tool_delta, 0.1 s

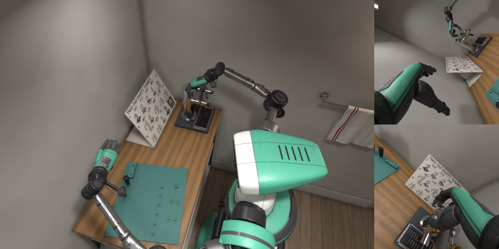R 62 995 1054, -5 100 -1, -99 -5 14, 40, tips 15 19 125, 24 75 125, 6 74 126, -10 41 66, -21 39 60. L -308 923 594, -25 76 60, -39 49 -78, 96, tips 15 12 123, 21 -106 124, 4 -106 125, -13 -107 122, -28 -104 102. Base. Camera 2084, 1 76 65, 100 -2 0

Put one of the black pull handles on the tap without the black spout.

R549528505500500500501t500500500i500500500m500500500l500500500 L500500500
